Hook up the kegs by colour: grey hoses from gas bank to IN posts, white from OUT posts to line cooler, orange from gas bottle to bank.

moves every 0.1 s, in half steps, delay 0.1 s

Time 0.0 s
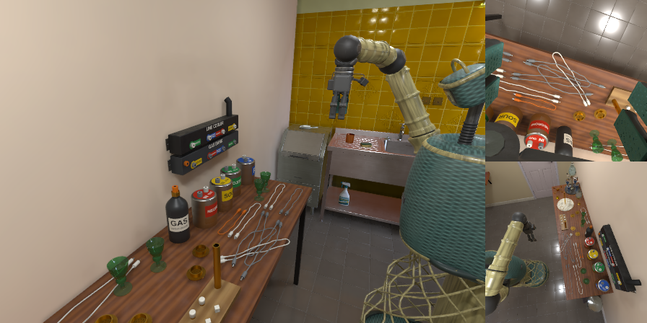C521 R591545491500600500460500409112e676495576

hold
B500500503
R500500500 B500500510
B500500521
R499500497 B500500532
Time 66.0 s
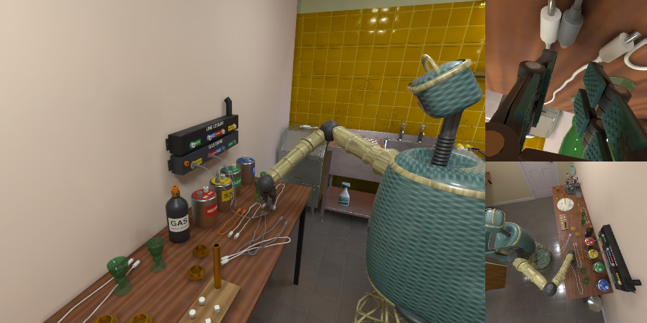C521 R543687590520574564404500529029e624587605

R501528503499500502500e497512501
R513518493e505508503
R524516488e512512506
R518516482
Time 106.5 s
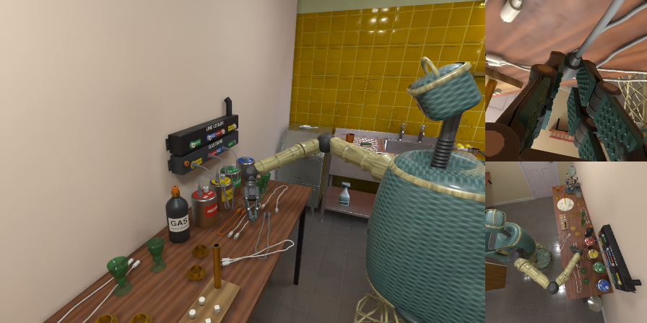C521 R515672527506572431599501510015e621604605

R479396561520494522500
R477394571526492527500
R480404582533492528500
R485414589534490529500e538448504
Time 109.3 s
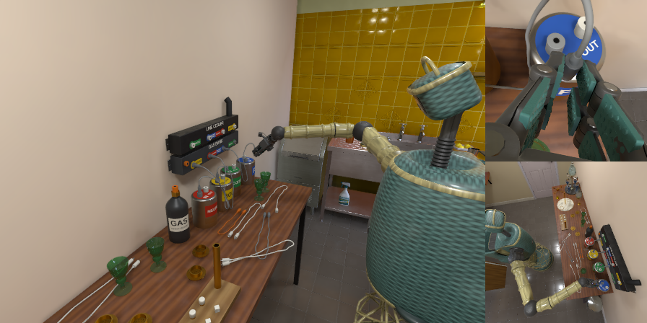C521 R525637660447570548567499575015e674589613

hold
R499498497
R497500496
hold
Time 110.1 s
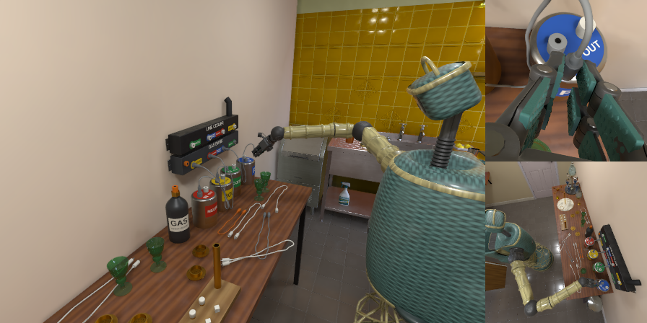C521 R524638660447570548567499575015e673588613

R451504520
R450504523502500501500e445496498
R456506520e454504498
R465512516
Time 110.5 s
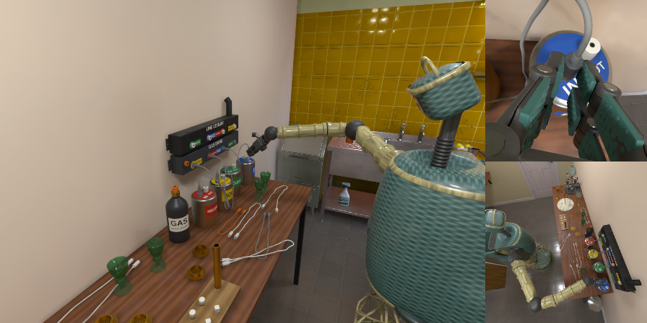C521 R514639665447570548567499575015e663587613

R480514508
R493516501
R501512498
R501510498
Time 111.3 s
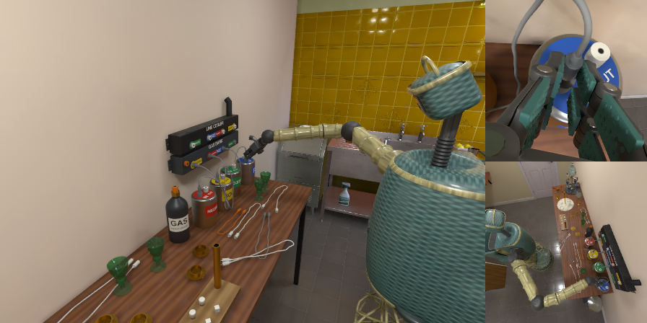C521 R511645667447570548567499575015e657588613

R500518500
hold
hold
R502518501
R501526503497500496500
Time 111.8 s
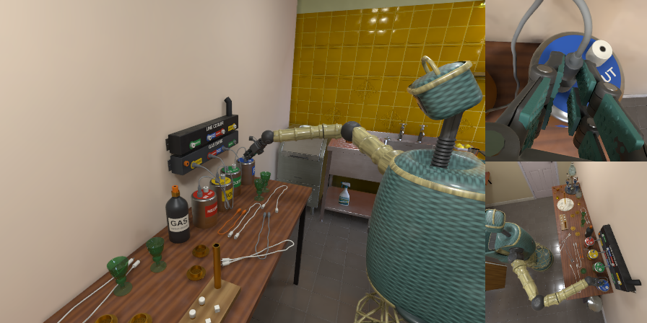C521 R511646667447570548567499575015e657589612

R503534504496500495500
R503540504495500493500
R502546505
R502550505493502492500
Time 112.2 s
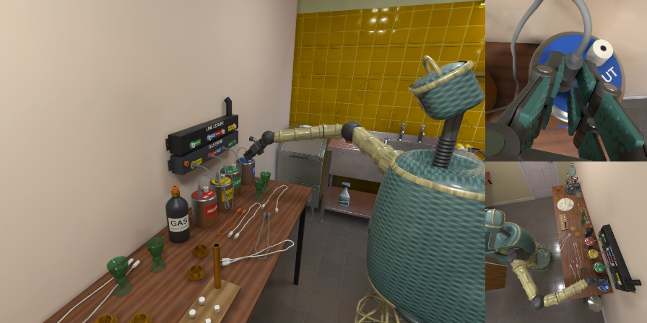C521 R511646667446569548566499575015e657589613

hold
R502542505
R503542506494500490500
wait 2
R501528503495500493500e493510501
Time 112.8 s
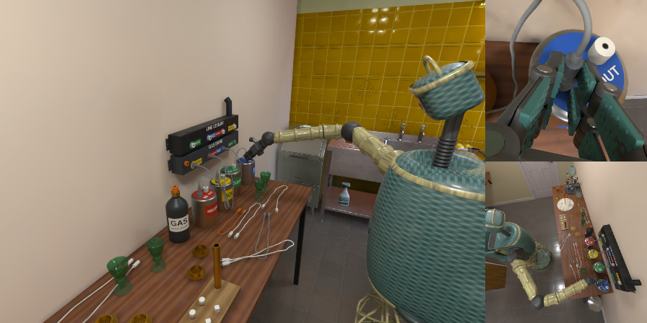C521 R511647667446569548566500575015e657589613

R499516502497500496500
R500502500500500500500
R498492499502500501500
R499488497
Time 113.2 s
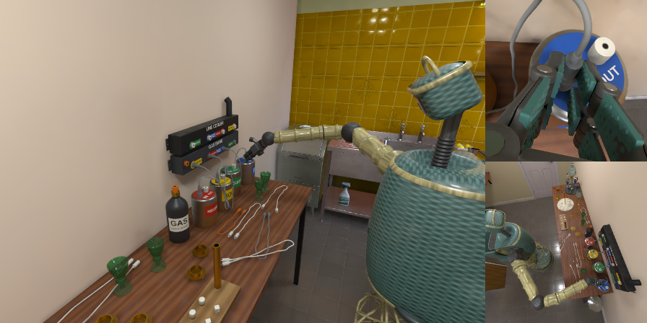C521 R511647667446569548566500575015e658590613

hold
hold
R499488497503500504514
hold
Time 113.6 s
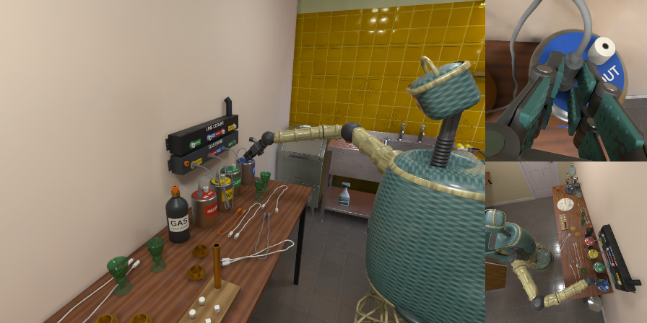C521 R511647667446570548566500575015e658589613

hold
hold
hold
hold
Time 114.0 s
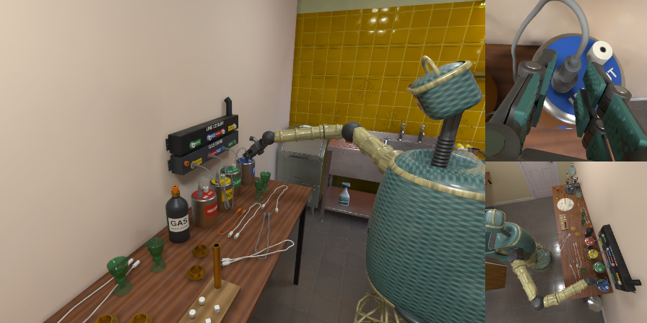C521 R511646667445568548566500575029e658589613

hold
hold
hold
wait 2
R501498498
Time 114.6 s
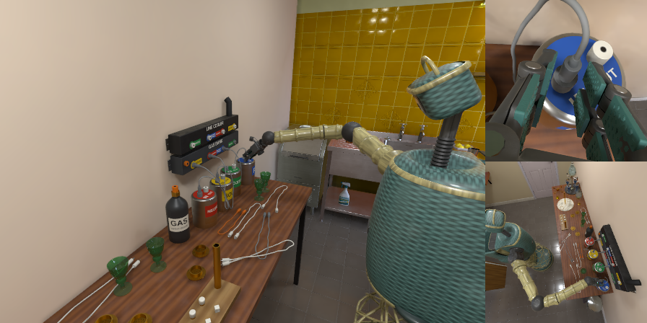C521 R511646667445568548566500575029e658589613

hold
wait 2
R514482487
R529466470497502501500
R549456449492514507500e553498503
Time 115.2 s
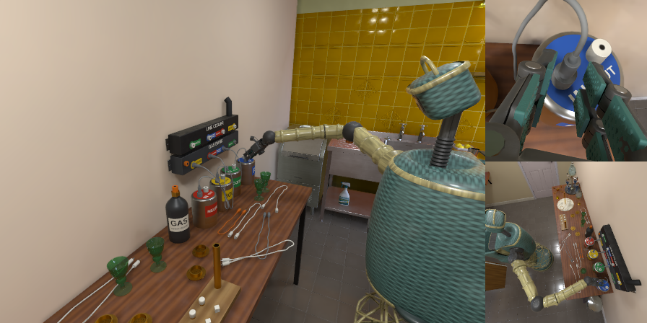C521 R513644665445568548567500575029e660589613

R560464432485528512500e564506502
R562480424476544519500e558508501
R557496424468556526500e545512501
R549506426466564532500
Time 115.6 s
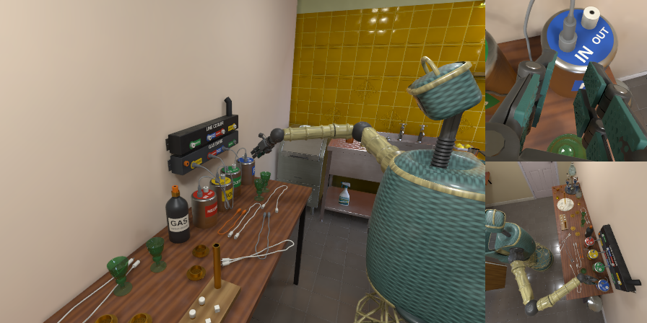C521 R525638651450569552582518555029e673589613

R539508428467566533500
R531510426469566534500
R524510423472566533500
R518512422474566534500e477504501
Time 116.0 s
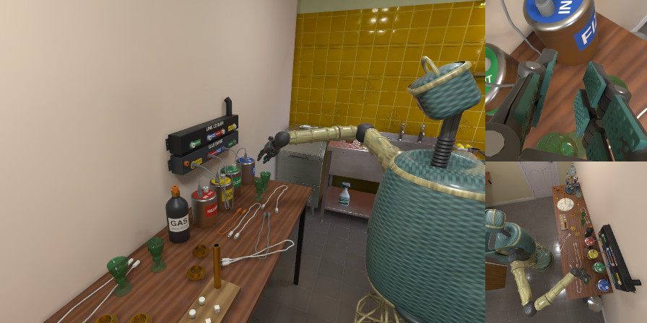C521 R534640636459571557588547505029e678591613

R512512421474568536500e470506502
R507514420478568538500e461506502
R501512420480568539500e450502501
R499512419482568540500e444502500
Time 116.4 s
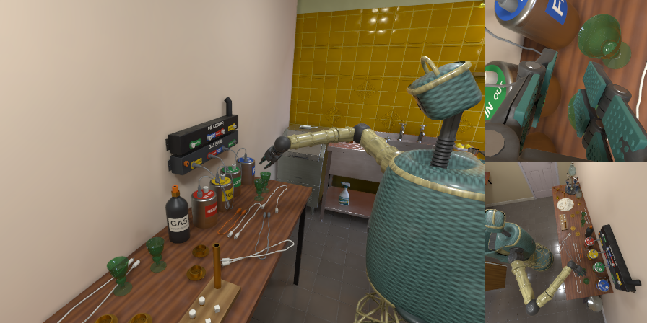C521 R537642619469572562562565456029e672592614

R497514419482568538500e437504499
R497518419486568540500e434504497
R494522420488568541500e426510495
R494522420490568542500e424516494
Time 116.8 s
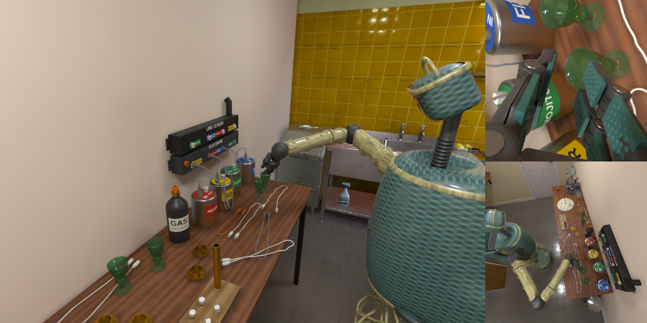C521 R537645602479572567511569429029e660593613

R493524422491566543500e421520491
R494530425495566545500e423524487
R493532427496566543500e421530486
R492536428498566544500e421538484
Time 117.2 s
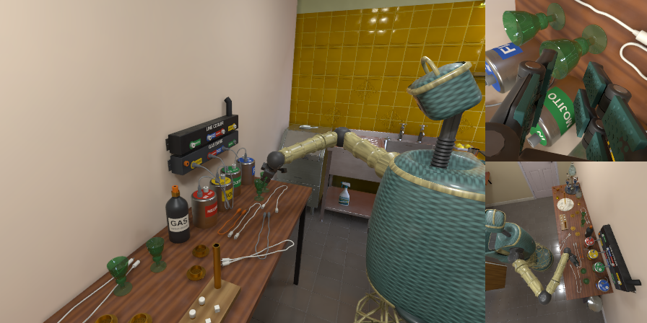C521 R536651586490571570454559434029e644597611

R488536431501566546500e423540483
R492544433502564544500e425538479
R489540438503560542500
R489546438506558541500
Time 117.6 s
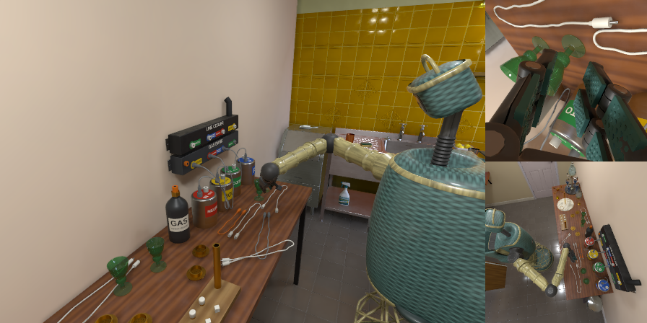C521 R534659571501570572413536467029e627605607

R488550435507556542500e415458460
R489554438509552539500e417470460
R492560446509542531500e431504464
R496560464504528522500e452502475
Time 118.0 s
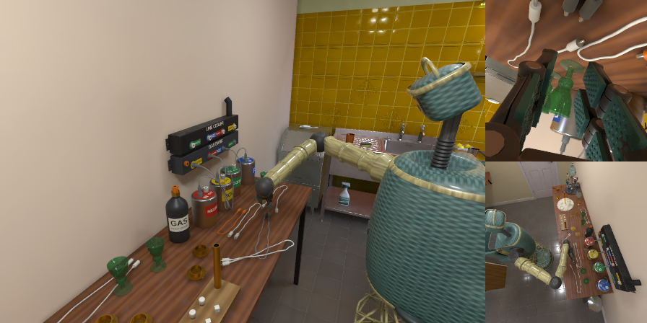C521 R532671558510567574401508506029e610601599

R499556484501516512500e467494481
R500534496e483490489
R499514497
hold
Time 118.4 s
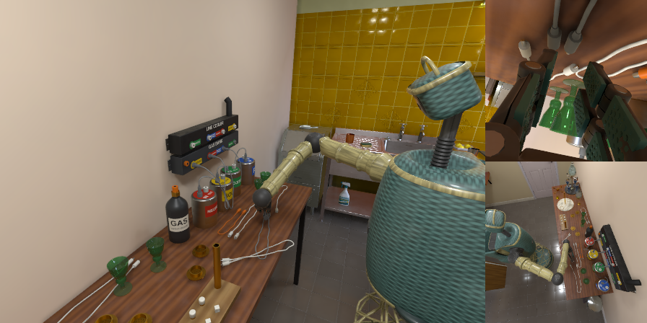C521 R532681555513566574401501517029e602601595

hold
hold
hold
R501508521e509482505
R502516544499500502500e513462505
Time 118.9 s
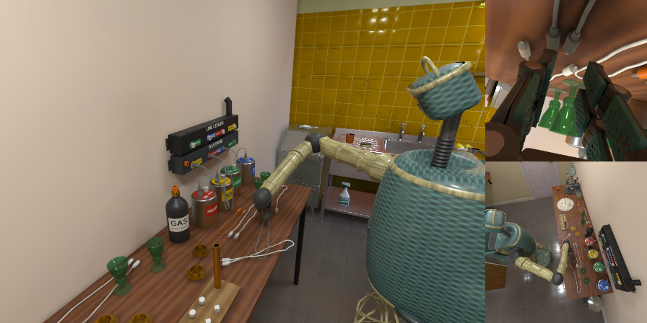C521 R532681555513567573401501516029e602600595

R501518559499502502500e512450502
R503520560e508444497
R502526548e503454495
R500528534
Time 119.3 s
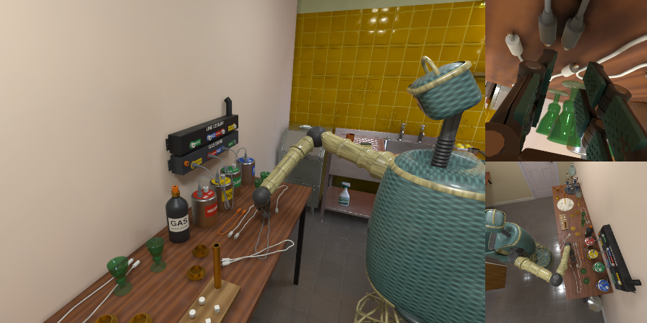C521 R532686566513567573402500517029e604591595

R500528518
R503526506
R513516496
R522506491
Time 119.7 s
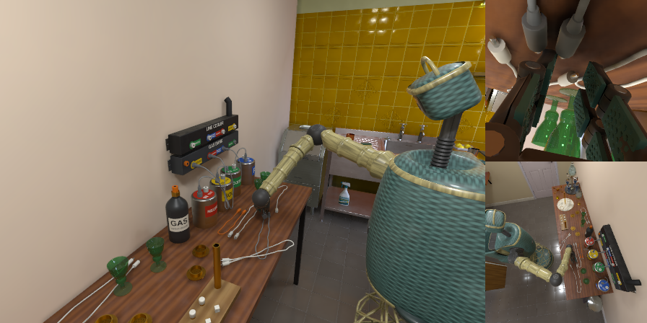C521 R532691571513567573402500517030e604590595

R512502486
R496498482
R488500476e482508491
R490500472
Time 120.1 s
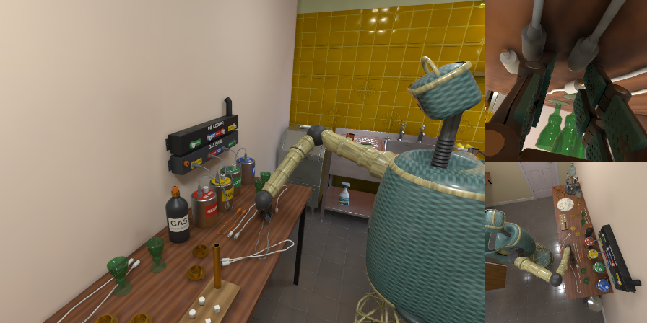C521 R534692569513567573401500517029e603590594

R493500474
R495500475
R496500482
hold
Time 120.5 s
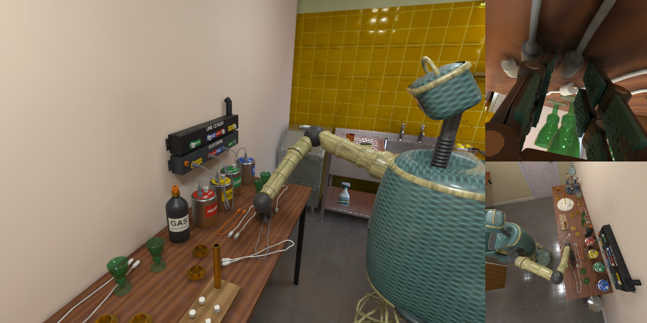C521 R533692563513567573401500517029e599591592

hold
R502500501500500500470
hold
hold
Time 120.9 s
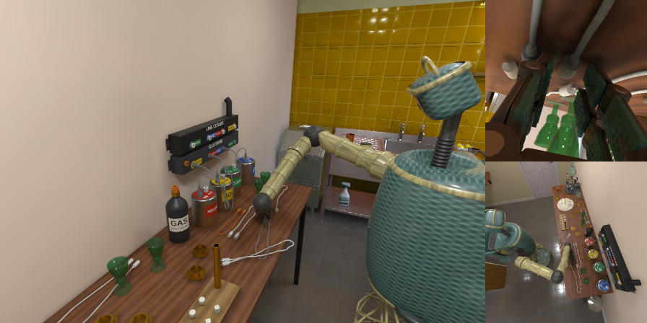C521 R533693562513567573401500517029e599591592

hold
hold
hold
R500474500
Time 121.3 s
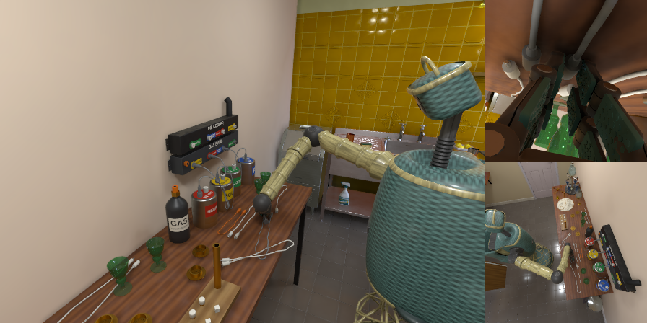C521 R533693562513567573401500517015e599591592

R498448499e515474506
R495418493e520462506
R489400487e514448498
R477386479e504440488
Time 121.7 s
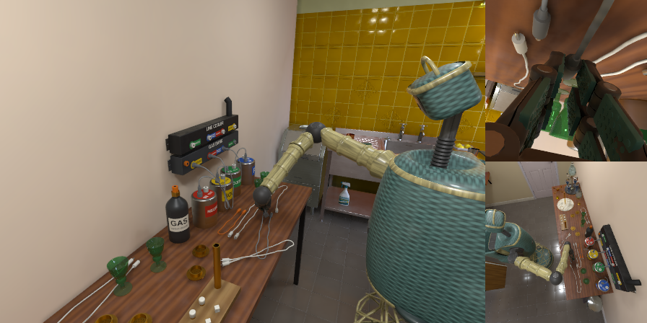C521 R532679561512568573401500517015e602586593

R469384473e498440483
R463386467e487440473
R459390465e483444471
R458390465e483446468
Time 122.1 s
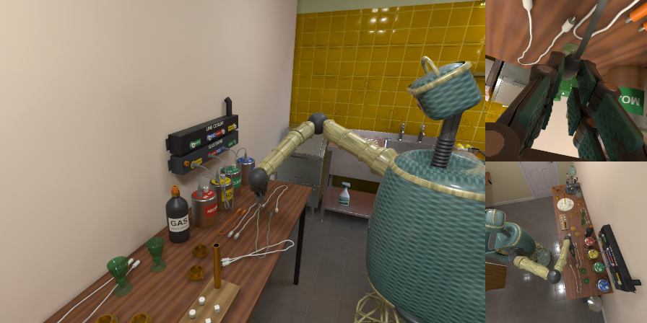C521 R525655555513567573401500517015e601572589

R458390465e482446466
R459386465500500500500e486446466
R463384467499498502500e491444466
R469386473497494501500e501444471
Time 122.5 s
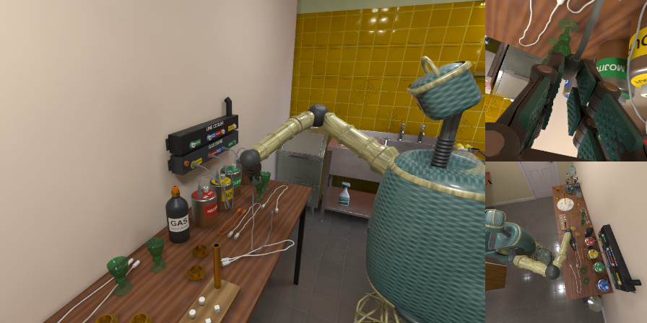C521 R516630548513568573401500517015e598561582

R473380477496490498500e508444475
R479380484496486498500e516448481
R481380488496484500500e525448486
R488378492496480500500e532450490
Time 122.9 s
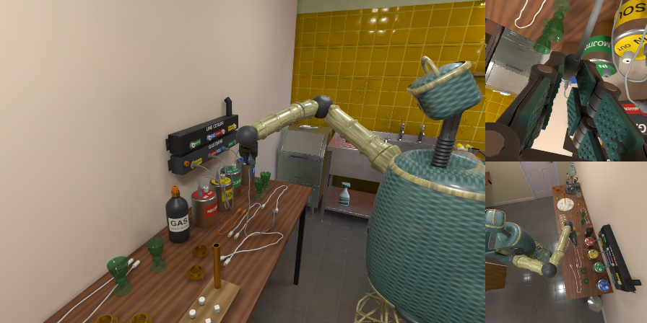C521 R511604544507570571400501508015e600549577

R493376496496478500500e538452492
R497376501496478500500e540456496
R499378502496478500500e540458496
R501378503496478500500e539460493
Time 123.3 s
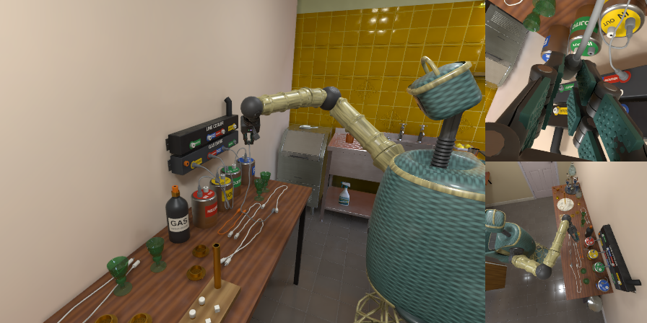C521 R509577543496573569400502492015e607538575

R500376504496478500500e538462492
R499380511497478501500e540458489
R496390521497478501500e557434473
R492428550497476501500e571432476
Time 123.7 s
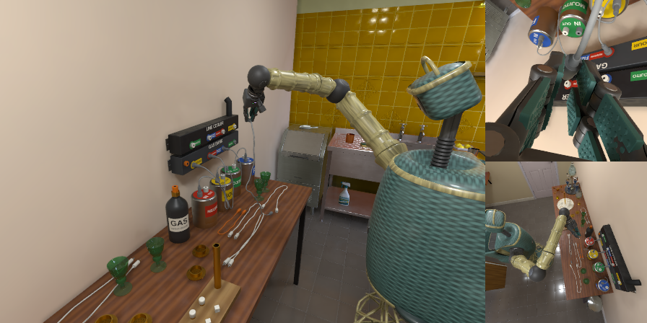C521 R509551545485575564403501475015e616529573

R487470581499476502500e569464502
R485524598499476502500
R482570601499476502500
R481594594499476502500e532564568
